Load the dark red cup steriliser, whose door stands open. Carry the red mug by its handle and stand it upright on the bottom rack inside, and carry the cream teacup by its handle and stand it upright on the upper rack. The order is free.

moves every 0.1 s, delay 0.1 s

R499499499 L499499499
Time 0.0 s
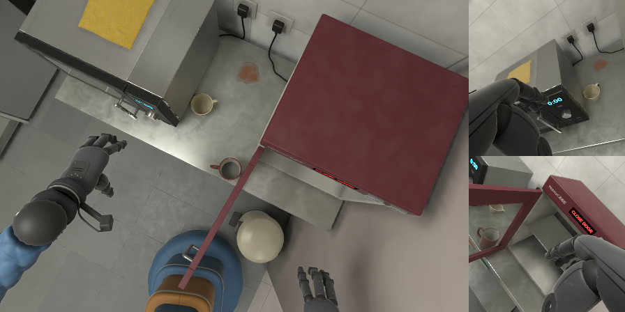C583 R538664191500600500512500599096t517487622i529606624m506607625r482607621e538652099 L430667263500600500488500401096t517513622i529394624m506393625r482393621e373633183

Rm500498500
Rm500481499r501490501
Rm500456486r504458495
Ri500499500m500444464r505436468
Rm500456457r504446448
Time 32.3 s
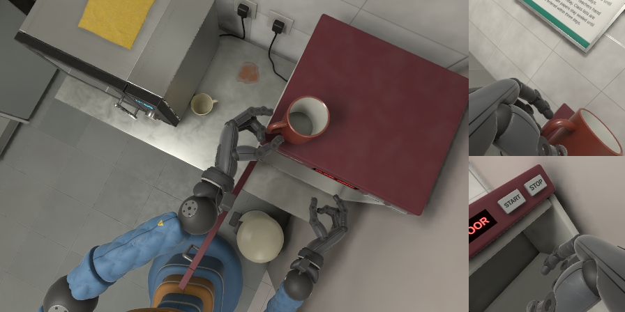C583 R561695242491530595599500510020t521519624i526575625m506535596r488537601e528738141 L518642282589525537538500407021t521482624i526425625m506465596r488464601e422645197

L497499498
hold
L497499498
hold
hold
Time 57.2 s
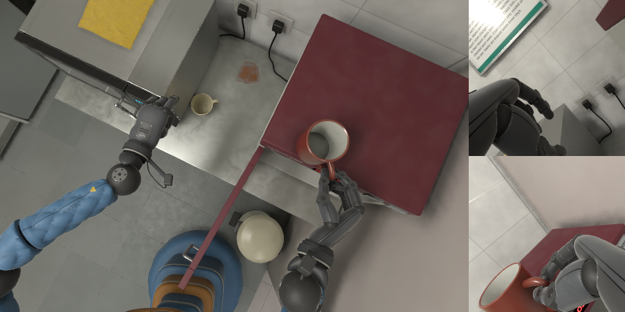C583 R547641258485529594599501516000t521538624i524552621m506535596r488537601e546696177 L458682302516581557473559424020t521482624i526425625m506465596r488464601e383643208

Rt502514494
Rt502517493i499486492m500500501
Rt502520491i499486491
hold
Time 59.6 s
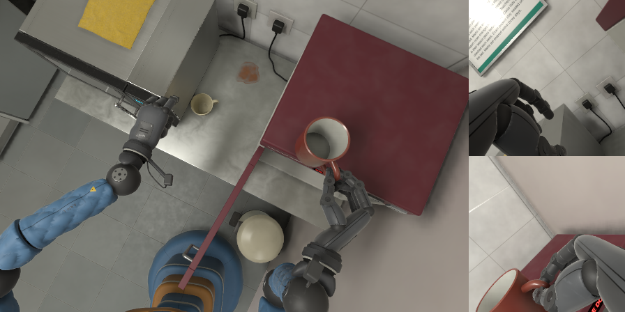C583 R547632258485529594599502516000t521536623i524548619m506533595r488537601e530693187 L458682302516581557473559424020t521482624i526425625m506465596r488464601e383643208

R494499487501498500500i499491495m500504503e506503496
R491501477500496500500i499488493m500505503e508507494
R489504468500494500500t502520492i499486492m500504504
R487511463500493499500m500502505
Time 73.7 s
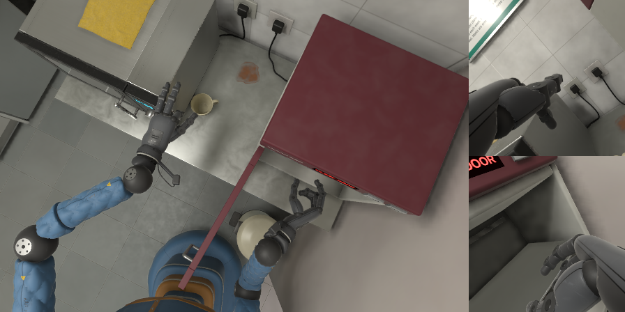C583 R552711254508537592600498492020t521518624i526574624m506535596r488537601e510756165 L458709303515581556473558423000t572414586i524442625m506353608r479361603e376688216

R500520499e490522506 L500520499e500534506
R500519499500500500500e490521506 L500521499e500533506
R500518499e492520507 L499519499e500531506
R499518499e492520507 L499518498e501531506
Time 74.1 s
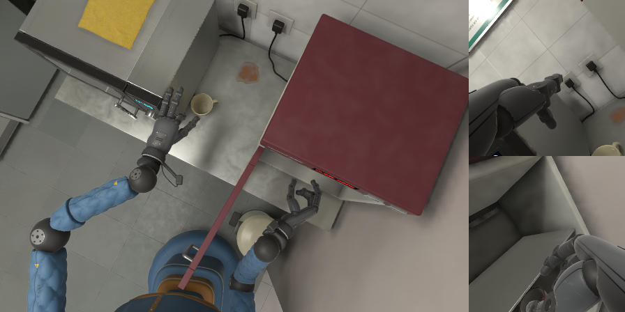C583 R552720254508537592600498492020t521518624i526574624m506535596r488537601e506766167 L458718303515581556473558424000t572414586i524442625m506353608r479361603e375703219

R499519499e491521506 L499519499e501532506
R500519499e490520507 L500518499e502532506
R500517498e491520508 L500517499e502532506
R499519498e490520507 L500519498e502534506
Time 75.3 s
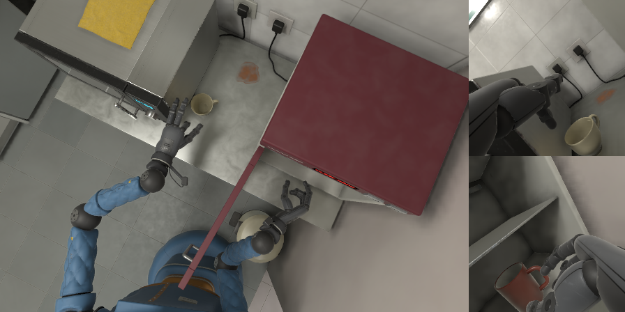C583 R552742254508537592600498492020t521518624i526574624m506535596r488537601e491788177 L458739302516581557473559424000t572414586i524442625m506353608r479361603e377744225

hold
hold
L500501500
hold
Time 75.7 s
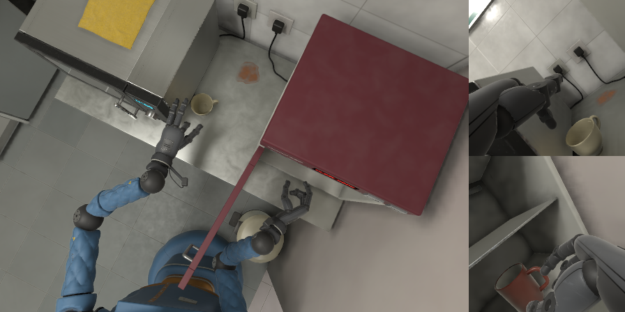C583 R552742253508537592600498492020t521518624i526574624m506535596r488537601e491788177 L457739302515581557473559424000t572414586i524442625m506353608r479361603e377745225

L503503505
L509508515
L514514527500500501500
L518518537501500501500
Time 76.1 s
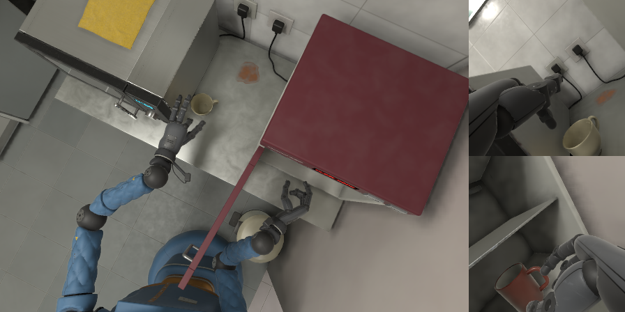C583 R552742253508537592600498492020t521518624i526574624m506535596r488537601e491788177 L460742307515581557473559424000t572414586i524442625m506353608r479361603e380745225

L516521539503500501500
L511522537504501501500
L506520526
L502517511
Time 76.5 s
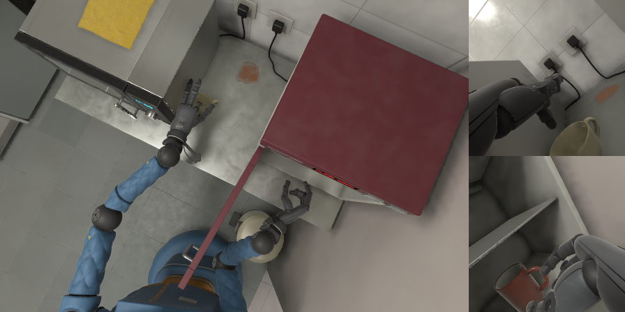C583 R552742254508537592600498492020t521518624i526574624m506535596r488537601e491788177 L466753325514580559471560426000t572414586i524442625m506353608r479361603e396742225

L500510502
hold
hold
L499505499
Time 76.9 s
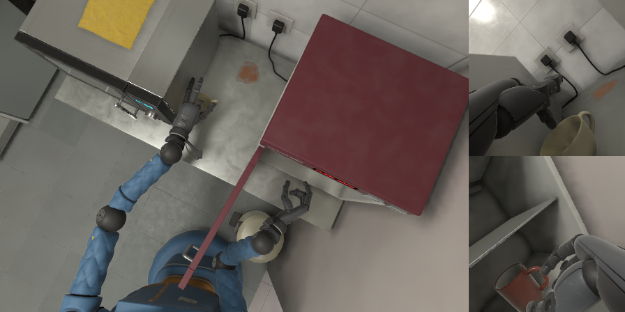C583 R552742253508537592600498492020t521518624i526574624m506535596r488537601e491788177 L467756326514579559471561426000t572414586i524442625m506353608r479361603e397743224

L499512499
L499519499
L499521498501500500500
L499522497e503509497
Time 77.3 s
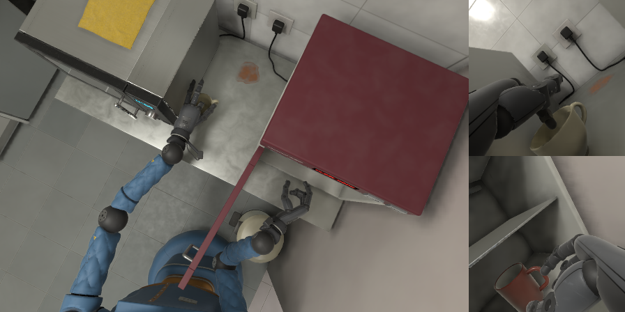C583 R552742254508537592600498492020t521518624i526574624m506535596r488537601e491788177 L466764326514579560471561426000t572414586i524442625m506353608r479361603e398747223

L500520496e503507498
L501515493
L502510488
L503503485
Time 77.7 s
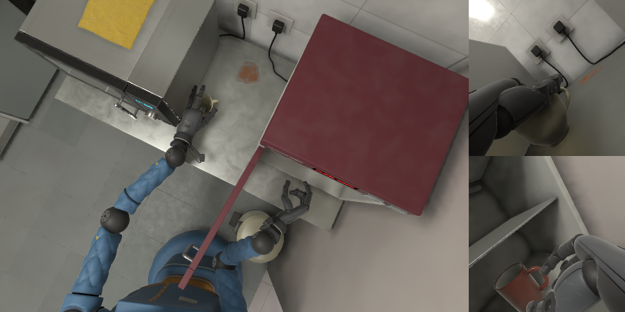C583 R552742254508537592600498492020t521518624i526574624m506535596r488537601e491788177 L467772324514579560471561427000t572414586i524442625m506353608r479361603e397752222

L503500483
L505499481
L505499481
L505498481
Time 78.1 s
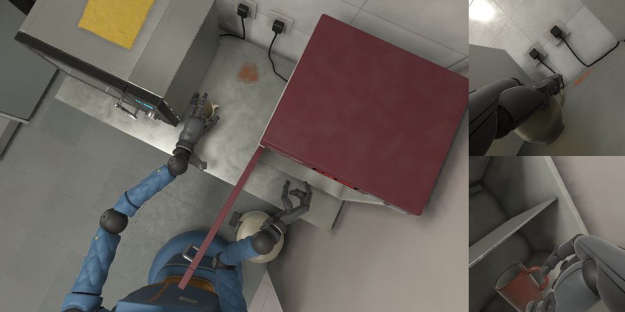C583 R552742253508537592600498492020t521518624i526574624m506535596r488537601e491788177 L469772317514579560471561427000t572414586i524442625m506353608r479361603e394755221

L505499480
L505498479
L505498479
L506498478e498505498
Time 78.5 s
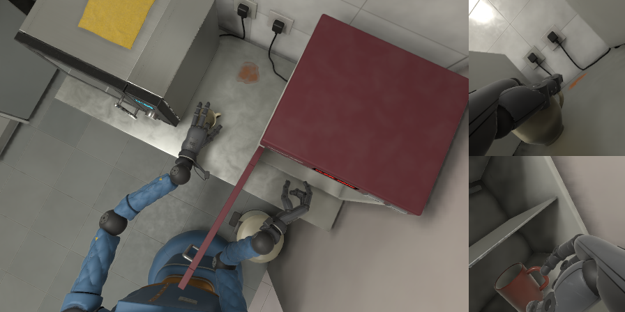C583 R552742254508537592600498492020t521518624i526574624m506535596r488537601e491788177 L472772308514579560471561427000t572414586i524442625m506353608r479361603e392759219

L506499477
L506499477
L506499477
L506498480
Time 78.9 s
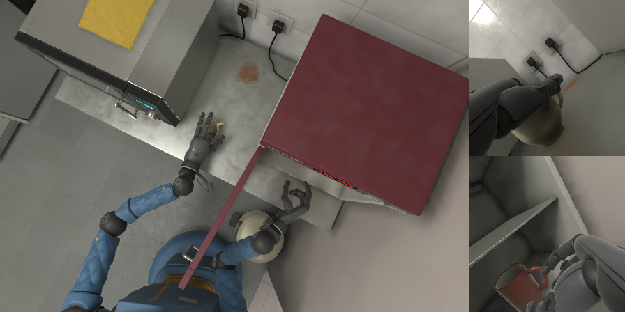C583 R552742254508537592600498492020t521518624i526574624m506535596r488537601e491788177 L475772299514579560471561427000t572414586i524442625m506353608r479361603e391763217

L504495486
L501488495
L498480503
L498472504e501484509
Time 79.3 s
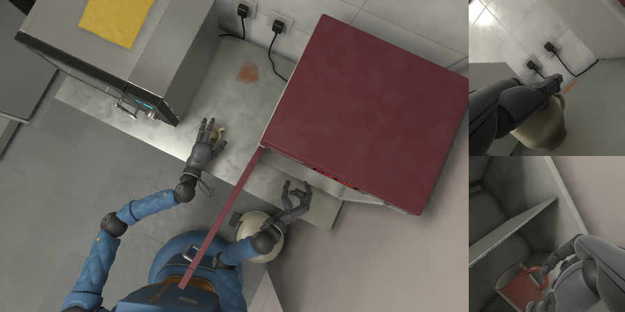C583 R552742254508537592600498492020t521518624i526574624m506535596r488537601e491788177 L476767295514579560471561427000t572414586i524442625m506353608r479361603e391763217

L499468502e502482509
L499472500e503486507
L500479499e503490505
L499489499
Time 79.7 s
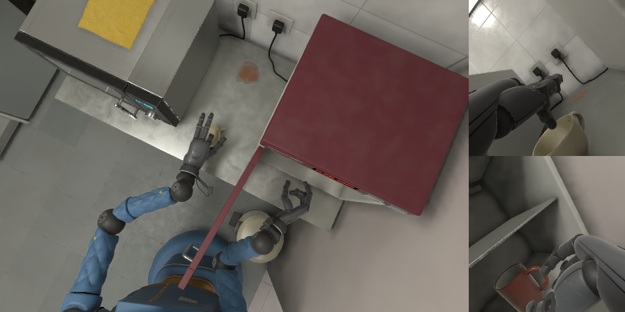C583 R552742253508537592600498492020t521518624i526574624m506535596r488537601e491788177 L476757296514579560471561427000t572414586i524442625m506353608r479361603e392758220

hold
hold
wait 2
L501496510500503498500
L504493522500506495500
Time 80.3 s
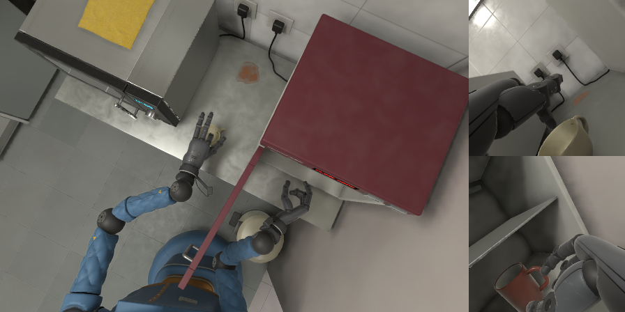C583 R552742253508537592600498492020t521518624i526574624m506535596r488537601e491788177 L476755296515579560470561427000t572414586i524442625m506353608r479361603e392756221

L511491531502506493500
L517494532504506492500
L513502521504504494500
L505509508
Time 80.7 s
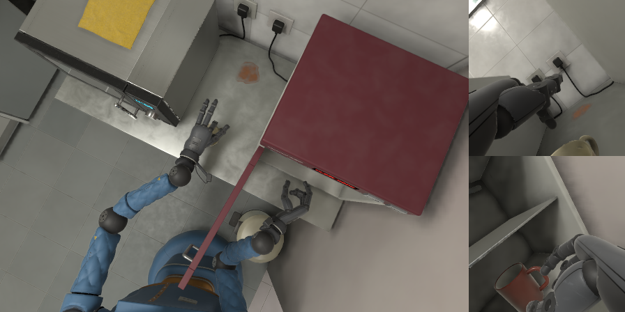C583 R552742254508537592600498492020t521518624i526574624m506535596r488537601e491788177 L481753310528575560470566431000t572414586i524442625m506353608r479361603e397752222

L501506501
L500501499
hold
hold
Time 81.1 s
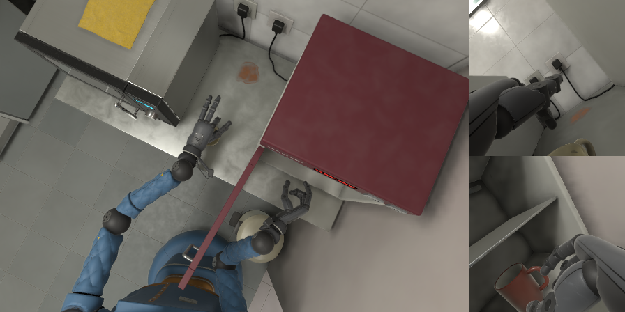C583 R552742253508537592600498492020t521518624i526574624m506535596r488537601e491788177 L482756311529574561471568432000t572414586i524442625m506353608r479361603e398753221

L500505498501501500500
L500511498501501501500
L500518498501501502500
L502520495502502502500e500507497
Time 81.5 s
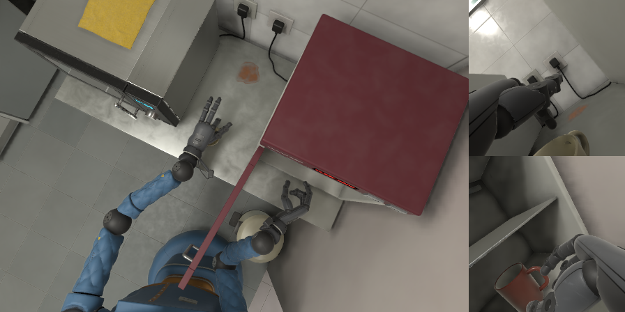C583 R552742254508537592600498492020t521518624i526574624m506535596r488537601e491788177 L483761311529573562469568434000t572414586i524442625m506353608r479361603e398756220

L505518491
L507511487501501499500
L509505483499500497500
L509500480498498495500
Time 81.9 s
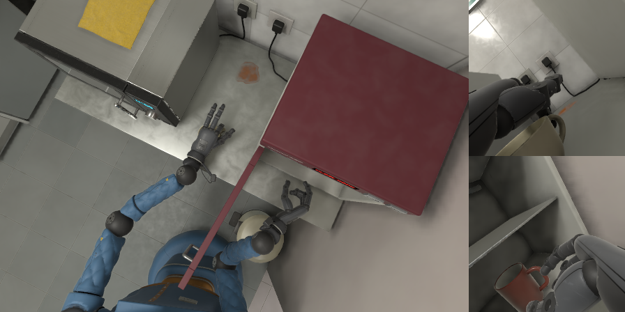C583 R552742254508537592600498492020t521518624i526574624m506535596r488537601e491788177 L486767306530573562469569435000t572414586i524442625m506353608r479361603e398760217

L508499479498498493500
L505499479498498493500
L502499479498498493500
L501499478498498493500
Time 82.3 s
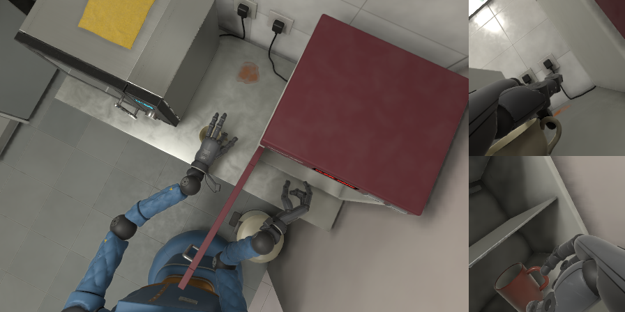C583 R552742254508537592600498492020t521518624i526574624m506535596r488537601e491788177 L489767298535571561477570432000t572414586i524442625m506353608r479361603e399766214

L499500478498498493500
L497500478499498493500
L494500479499498493500e493515490
L492499479498498492500e491513490
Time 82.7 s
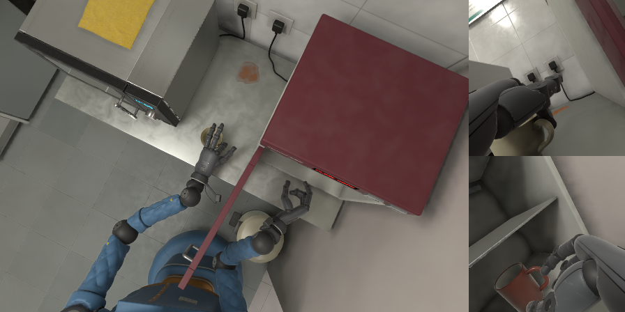C583 R552742253508537592600498492020t521518624i526574624m506535596r488537601e491788177 L488768287542568560488570430000t572414586i524442625m506353608r479361603e397775208

L489500480498498492500
L488499481498498493500
L485500483498498493500
L483500485498497493500
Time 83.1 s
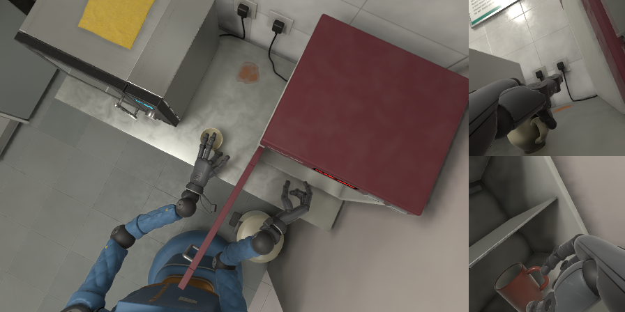C583 R552742253508537592600498492020t521518624i526574624m506535596r488537601e491788177 L484768280547565560497569427000t572414586i524442625m506353608r479361603e394780203

L482500487499497493500
L482499489499498492500
L480499491498498492500
L479500492498497493500e485509490
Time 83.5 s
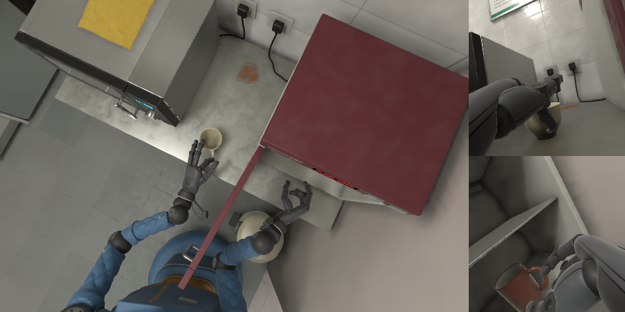C583 R552742254508537592600498492020t521518624i526574624m506535596r488537601e491788177 L475768274553560560510566426000t572414586i524442625m506353608r479361603e387788195

L478500495499497493500
L478500498499498492500
L479499501499498492500
L479499503499497492500
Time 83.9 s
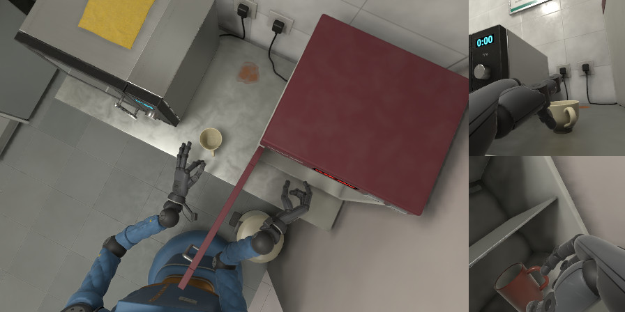C583 R552742253508537592600498492020t521518624i526574624m506535596r488537601e491788177 L466768273557554561520563425000t572414586i524442625m506353608r479361603e381791190

L480500505498497492500e485500499
L482499505498497493500e482495505
L491492499e491496504
L500486490500499498500e501499502
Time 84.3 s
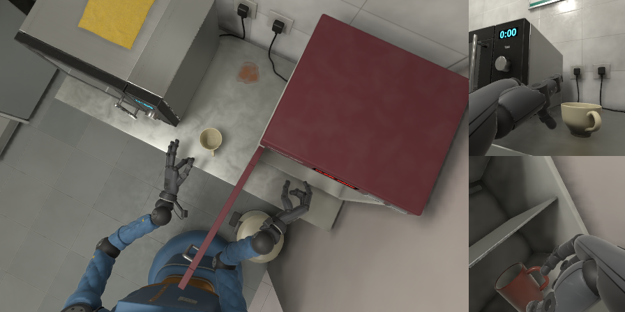C583 R552742254508537592600498492020t521518624i526574624m506535596r488537601e491788177 L459767274560550562529559425000t572414586i524442625m506353608r479361603e375791190

L501477488499499498500
L498471490497498497500
L493477492493495494500e504492512
L489487493490492491500e498490514
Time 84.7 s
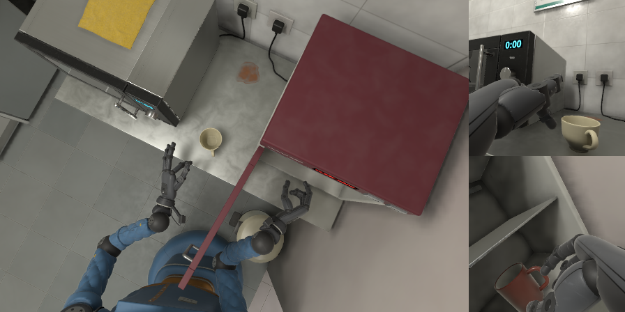C583 R552742253508537592600498492020t521518624i526574624m506535596r488537601e491788177 L458758270560550562536553423000t572414586i524442625m506353608r479361603e377789193

L486494494489491490500e498493510
L486496495488491490500e504498504
L485495495488491490500e506497505
L484493494488491491500e502493509
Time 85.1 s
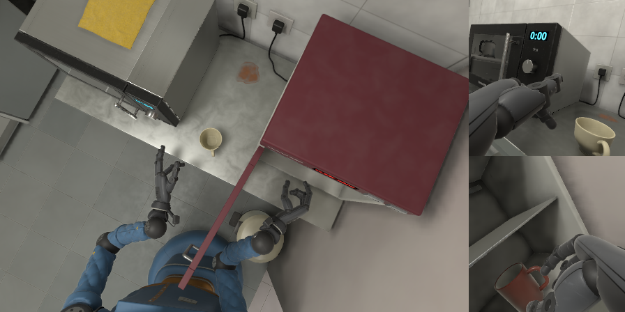C583 R552742254508537592600498492020t521518624i526574624m506535596r488537601e491788177 L451756268560551562554531422000t572414586i524442625m506353608r479361603e378787196

L483492493487492492500e498489514
L482492494487492492500e501489513
L485498498487491493500e509495507
L491504501487492494500e514499502
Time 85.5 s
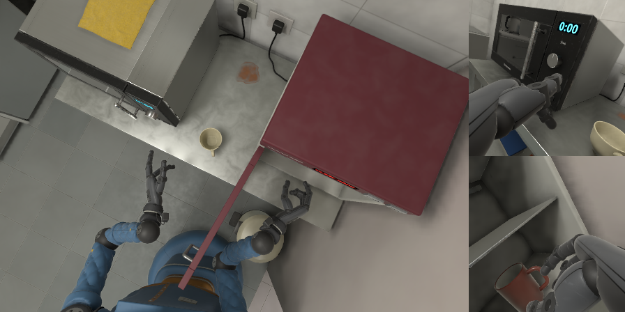C583 R552742254508537592600498492020t521518624i526574624m506535596r488537601e491788177 L445754266559554559565511425000t572414586i524442625m506353608r479361603e378784200

L498508504492495496500e510501499
L503509505497498498500
L503506503
hold
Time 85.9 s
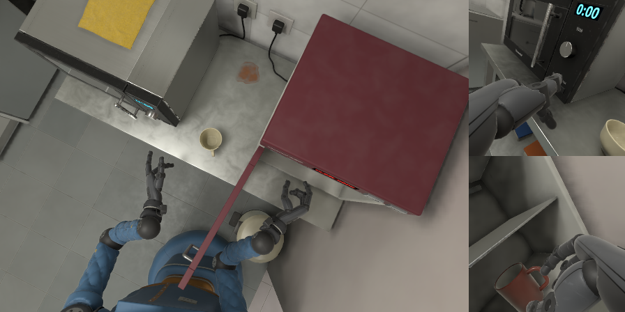C583 R552742254508537592600498492020t521518624i526574624m506535596r488537601e491788177 L444758268558558557570500429000t572414586i524442625m506353608r479361603e382784200

hold
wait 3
L501498500
hold
hold
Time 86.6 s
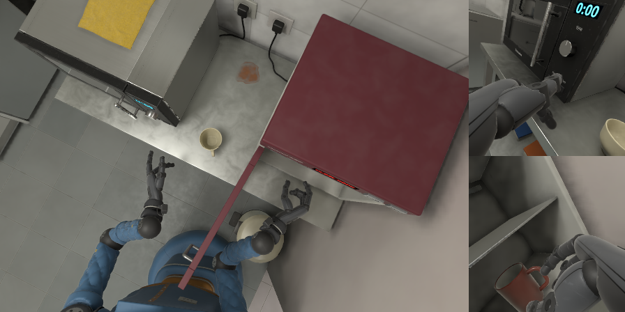C583 R552742254508537592600498492020t521518624i526574624m506535596r488537601e491788177 L444758268558557557570500429000t572414586i524442625m506353608r479361603e382784200

hold
Lt501502502i500498501m500502501
Lt505521515i501486503m500523513r501508506
Lt494555532i503470503m500569513r504544518
Lt463582536i504460499m500595481r508586499
Lt445579523i503466496m500576459r507587464
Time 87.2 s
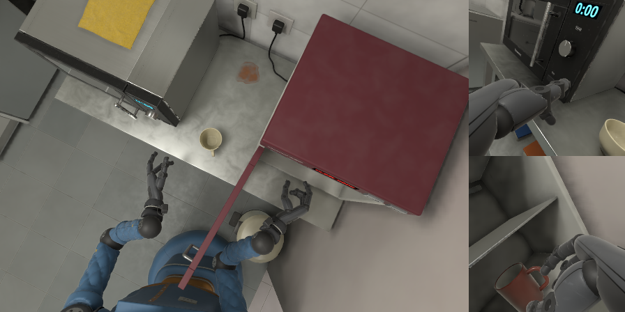C583 R552742254508537592600498492020t521518624i526574624m506535596r488537601e491788177 L445758268558557557570500429012t576432600i526429628m506379621r480373611e382784200

Lt455550508m500538454r504556452
Lt472526497r501518465
Lt488510497m500502491
Li500499500r500501494
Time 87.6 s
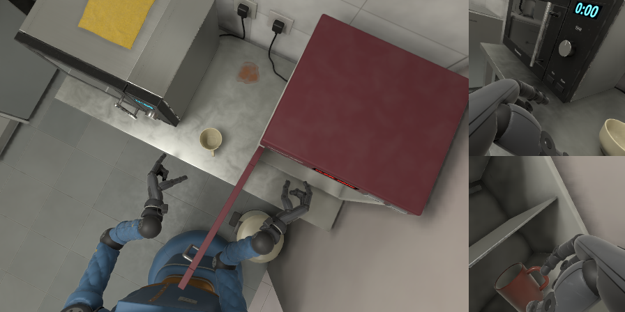C583 R552742254508537592600498492020t521518624i526574624m506535596r488537601e491788177 L445758268558557557570500429067t522510623i529396624m506456576r487460573e382784200

Lt497502499r500500495
Lr500499496
Lt504486502i500502501m500503504r500501492
Lt503476503i499513504m500501505
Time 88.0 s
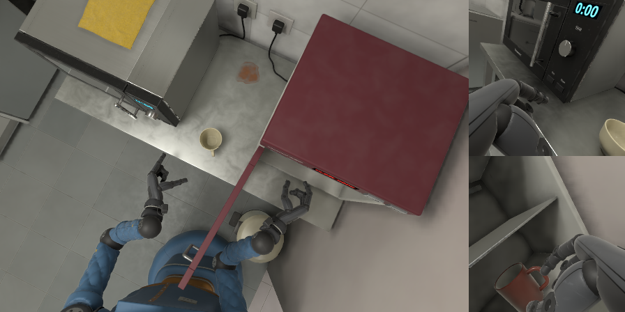C583 R552742254508537592600498492020t521518624i526574624m506535596r488537601e491788177 L445758268558557557570500429071t517512622i529395624m506456575r487460567e382784200

Lt502473502i498517504m500501505r500502494
Lt501478500i498516503m500500506r500501497
Li500506501m500501505r500501498
Lt501493499m500501505
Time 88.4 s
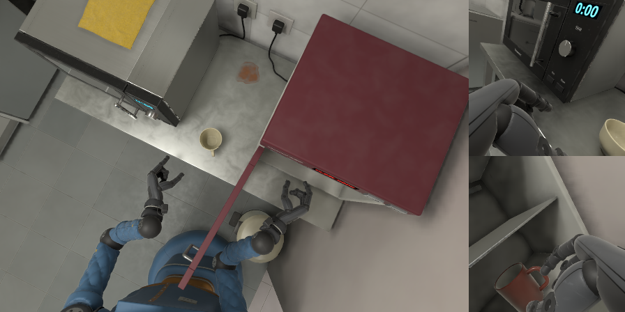C583 R552742254508537592600498492020t521518624i526574624m506535596r488537601e491788177 L445758268558557557570500429031t520484625i527415628m506458583r487462560e382784200

Lm500501505
Lm500501505
Lm500501505
Lm500501505
